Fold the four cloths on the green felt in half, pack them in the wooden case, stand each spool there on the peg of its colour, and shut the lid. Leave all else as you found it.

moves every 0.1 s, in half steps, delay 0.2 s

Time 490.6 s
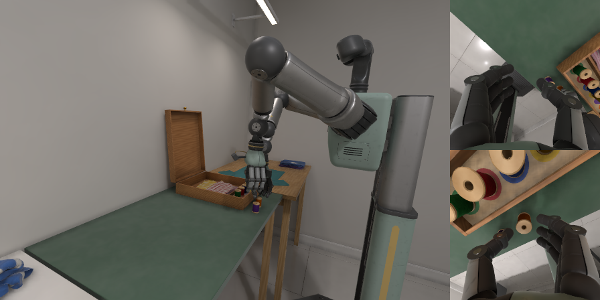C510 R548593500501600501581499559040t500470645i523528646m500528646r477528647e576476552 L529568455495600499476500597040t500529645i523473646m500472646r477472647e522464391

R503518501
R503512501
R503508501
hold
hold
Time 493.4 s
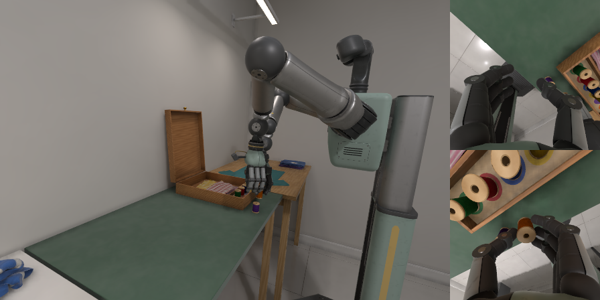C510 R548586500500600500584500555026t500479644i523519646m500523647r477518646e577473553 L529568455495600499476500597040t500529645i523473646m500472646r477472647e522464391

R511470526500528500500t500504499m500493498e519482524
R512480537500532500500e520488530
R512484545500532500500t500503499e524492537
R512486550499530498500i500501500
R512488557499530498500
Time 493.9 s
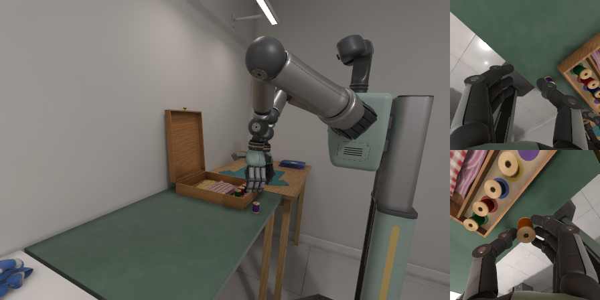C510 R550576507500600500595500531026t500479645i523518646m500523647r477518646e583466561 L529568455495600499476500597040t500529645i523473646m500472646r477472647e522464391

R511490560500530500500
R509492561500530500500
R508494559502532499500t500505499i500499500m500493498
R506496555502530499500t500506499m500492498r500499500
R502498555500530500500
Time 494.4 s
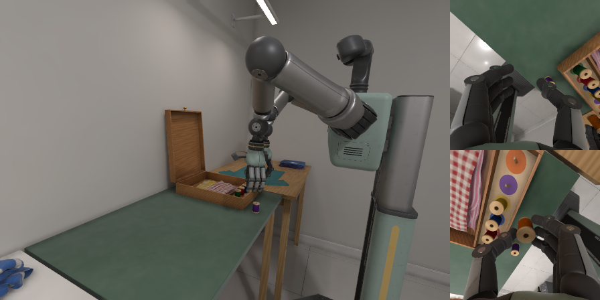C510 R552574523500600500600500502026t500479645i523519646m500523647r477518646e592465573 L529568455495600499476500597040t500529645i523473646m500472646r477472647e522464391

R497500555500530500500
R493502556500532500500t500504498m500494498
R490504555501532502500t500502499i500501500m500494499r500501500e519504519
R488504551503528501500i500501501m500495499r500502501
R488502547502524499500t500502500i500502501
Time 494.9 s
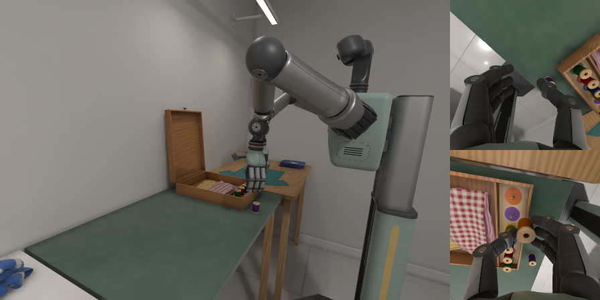C510 R551574540500600500595500469027t500479645i523518646m500523647r477517645e600467583 L529568455495600499476500597040t500529645i523473646m500472646r477472647e522464391

R492504536500518500500i500501500m500493498
R494504528501514502500m500494499
R496502518501508502500m500495499
R499498507500504500500m500496499
Rt500502499
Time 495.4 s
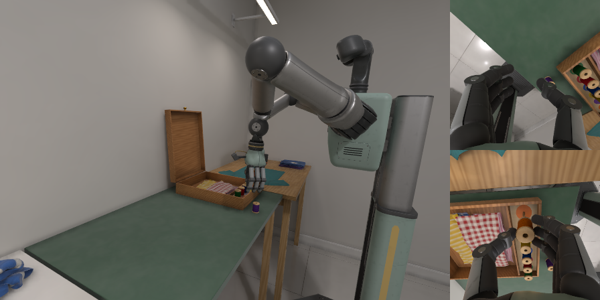C510 R548575549500600501589500454027t500478645i523520646m500522647r477519646e603469585 L529568455495600499476500597040t500529645i523473646m500472646r477472647e522464391

Rm500497499r500501500
hold
hold
R502502499t500504499m500495499r500499500
R503506501t500505498i500499500
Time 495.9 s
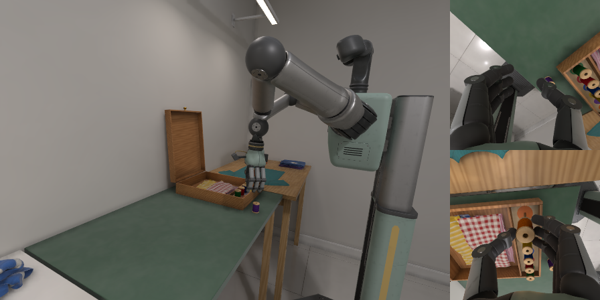C510 R548575549500600500589500454027t500478645i523520646m500523647r477519646e602469585 L529568455495600499476500597040t500529645i523473646m500472646r477472647e522464391

R503508501t500506498m500494498
R503510501
R504512500t500504499
R504512500
R503510501
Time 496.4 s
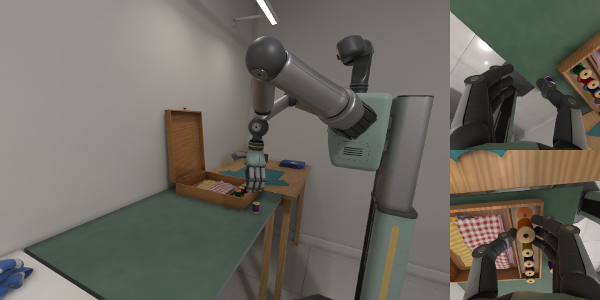C510 R548578549500600500589500454026t500479645i523519646m500523647r477518646e602471586 L529568455495600499476500597040t500529645i523473646m500472646r477472647e522464391

R503510501
R503512501
R503512501
R503510501
R502510499
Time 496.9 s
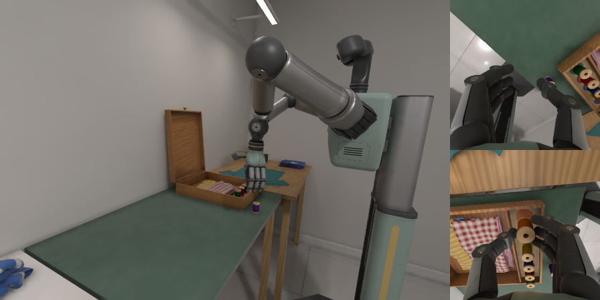C510 R548581549500600501589500454026t500479645i523519646m500523647r477518646e601472586 L529568455495600499476500597040t500529645i523473646m500472646r477472647e522464391

R502510499
R502508499m500494499
R502506499
hold
R503500501t500503500
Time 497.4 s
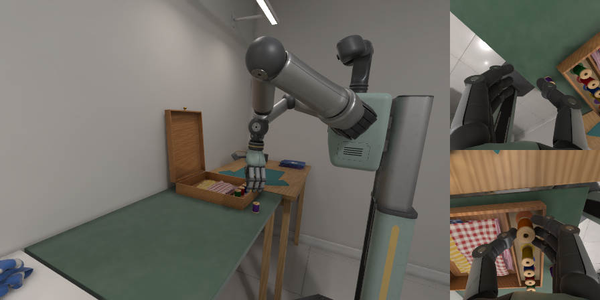C510 R548584549501600500589500454027t500479645i523519646m500523647r477518646e600474586 L529568455495600499476500597040t500529645i523473646m500472646r477472647e522464391

hold
Rm500495499
Rt500503499i500501500
Rt500502499m500496499r500501500
R502500499i500502501
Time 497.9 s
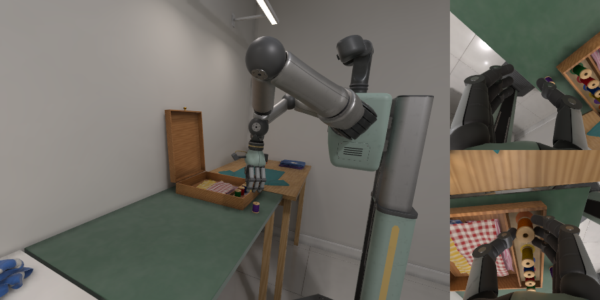C510 R548584549500600500589500454027t500478645i523519646m500523647r477518646e600475586 L529568455495600499476500597040t500529645i523473646m500472646r477472647e522464391

R502504499m500497499
R503506501r500501500
R503508501
R504508500m500496499
R504508498i500499500m500495499
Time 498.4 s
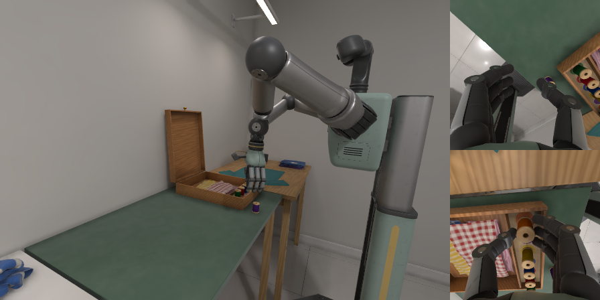C510 R548586549500600500589500454027t500478645i523521647m500523647r477519646e600475586 L529568455495600499476500597040t500529645i523473646m500472646r477472647e522464391

R502508499r500499500
R503506501
R503504501t500503499
Rm500496499
hold
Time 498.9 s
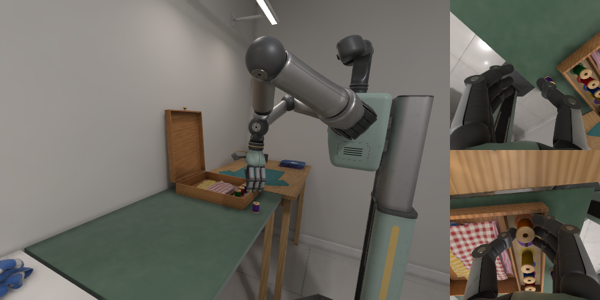C510 R548588549501600500589500454027t500478645i523520647m500522647r477519646e599477586 L529568455495600499476500597040t500529645i523473646m500472646r477472647e522464391

Rt500502500r500501500
hold
Ri500501500m500497499
Rt500502499
Rt500501500i500501500m500499500
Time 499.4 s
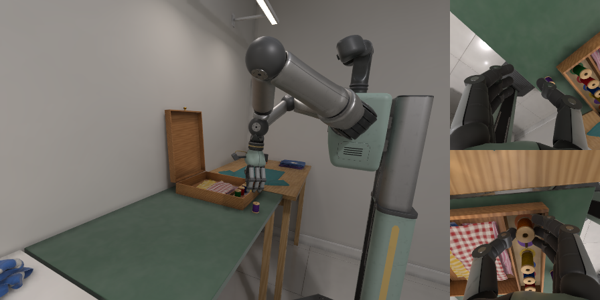C510 R548588549500600500589500454027t500477645i523520647m500522647r477519646e599477586 L529568455495600499476500597040t500529645i523473646m500472646r477472647e522464391

Rt500499500m500501500
hold
Rt500499500i500501500m500501500r500501500
Rt500498500m500501500r500502500
Rt500496500i500503500m500503500r500504500
Rt500494500i500507500m500506500r500507500
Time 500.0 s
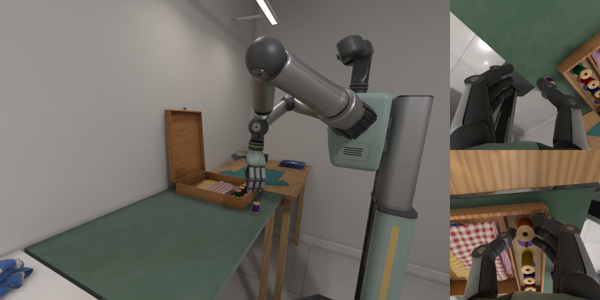C510 R548588549500600500589500454030t500477646i523521647m500524647r477520646e599477586 L529568455495600499476500597040t500529645i523473646m500472646r477472647e522464391

Ri500506500m500504499
Rt500497499
Rr500502500
hold
Rr500501500
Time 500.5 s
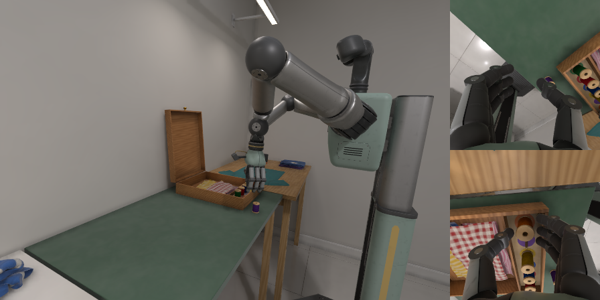C510 R548588549500600500589500454040t500471645i523528647m500528646r477527647e599477586 L529568455495600499476500597040t500529645i523473646m500472646r477472647e522464391

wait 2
R502484499m500499500 L507500510
R503468501 L512502523499498498500
R506454503 L517504532501498497500
R511448508e520466503 L520506539501498497500
R520448517500498500500e530464509 L521510541501498497500
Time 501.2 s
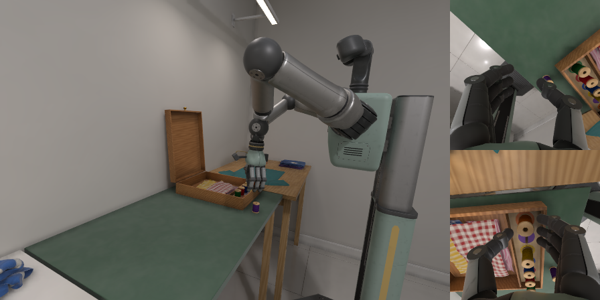C510 R548584549500600501589500454040t500471645i523528647m500528646r477528647e600475586 L530569459496600499475500597040t500529645i523473646m500472646r477472647e521463394

R531452525500496500500e541468519 L520514539501498497500
R534458530 L519514537501498497500
R534466532500498500500 L518516536
R534470532 L515518533502496499500
R536470535500498500500 L515520533501496497500
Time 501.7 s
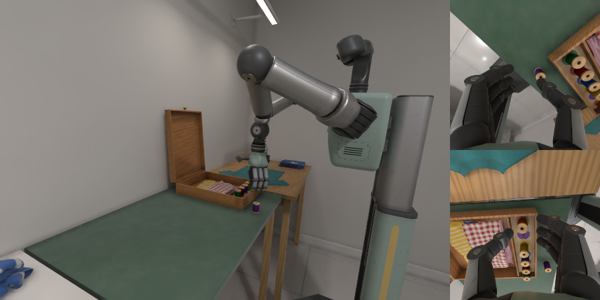C510 R554571555500600500590500456040t500471645i523528647m500528646r477528647e610467590 L535572469499600499474500597040t500529645i523473646m500472646r477472647e518464407

R537472537499496498500 L516520530
R541476540499496498500 L515522528502500499500
R543478543 L514526527
R542482541500498500500e550494514 L512530523
R538486539 L510530520
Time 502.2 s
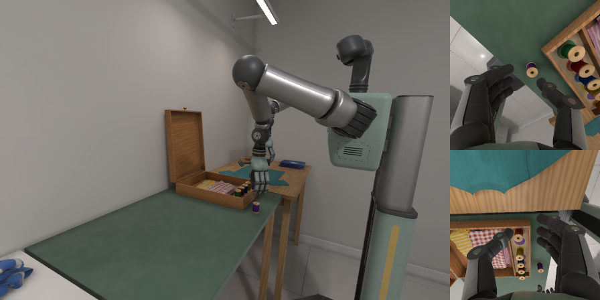C510 R564564566500600500591500458040t500471645i523528647m500528646r477528647e624464596 L538579478500600500472500596040t500529645i523473646m500472646r477472647e516468418

R535492533502498499500 L508526516
R527496526502498499500 L507518510e500508522
R519498519 L505514506
R511498508
hold
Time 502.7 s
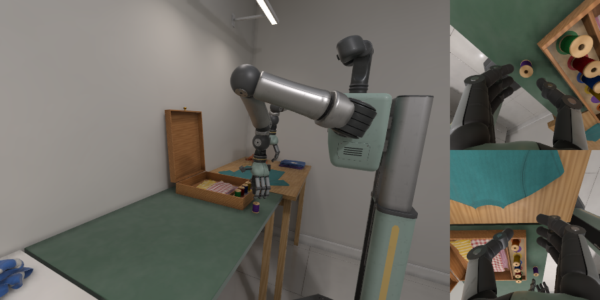C510 R573562576500600500591500459040t500471645i523528647m500528646r477528647e637464600 L541586483500600500472500596040t500529645i523473646m500472646r477472647e515473427

hold
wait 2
R501498497
hold
hold
L501504497
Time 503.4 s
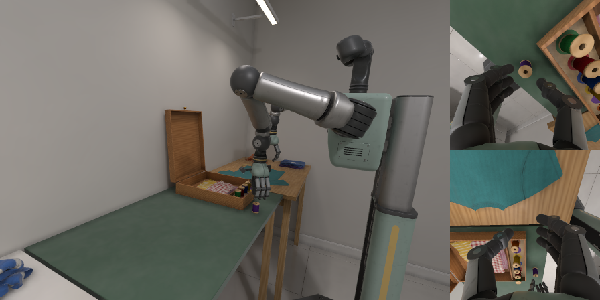C510 R574562577500600500591500459040t500471645i523528647m500528646r477528647e639464601 L541586483500600500472500596040t500529645i523473646m500472646r477472647e515473428

L499510498
R501498497 L500518500
L502522499
L502522499
L501522497
L501522497
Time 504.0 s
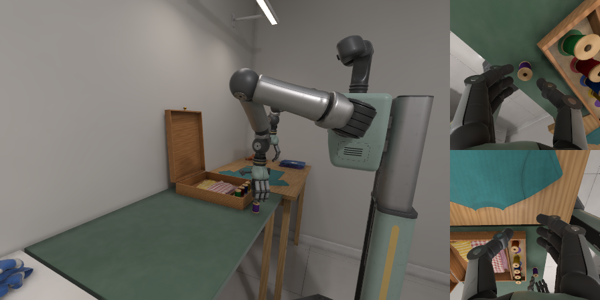C510 R574562577500600500591500459040t500471645i523528647m500528646r477528647e639464601 L540590484500600500472500596040t500529645i523473646m500472646r477472647e514476429

L502520499
L502518499
L501516497
L501512497
L501508497
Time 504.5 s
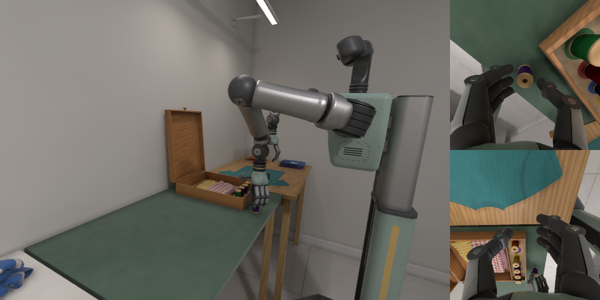C510 R574562577500600500591500459040t500471645i523528647m500528646r477528647e639464601 L540596484500600500472500596040t500529645i523473646m500472646r477472647e513480431

hold
hold
L502498499
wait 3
Lt500495499i500503500m500503500r500503500
Lt500494499i500505500m500504500r500505500
hold
Lt500495500i500505500m500504500r500505500
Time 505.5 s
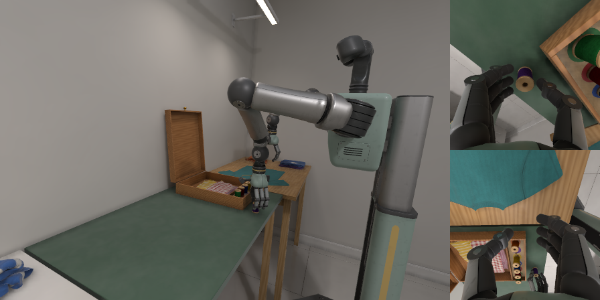C510 R574562577500600500591500459040t500471645i523528647m500528646r477528647e639464601 L540598484500600500472500596039t500529645i523473646m500472646r477472647e513482431

Lm500504500r500504500
Lm500504500
Lt500497499m500501500
Lt500492497i500503499m500503499r500503499
Lt500488496i500505499m500505499r500505499
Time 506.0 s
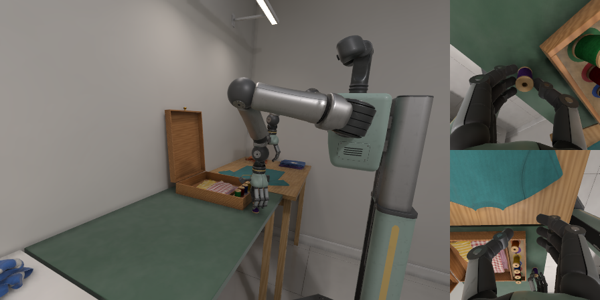C510 R574562577500600500591500459040t500471645i523528647m500528646r477528647e639464601 L540598484500600500472500596028t500523645i523479646m500478646r477479646e513482431

Lt500491497r500504499
Lt500492498i500504499m500508498r500504499
Lt500495499i500502500m500508498r500502500
Lt500498500i500500501m500507498r500499500
Lt500499500i500498501m500506499
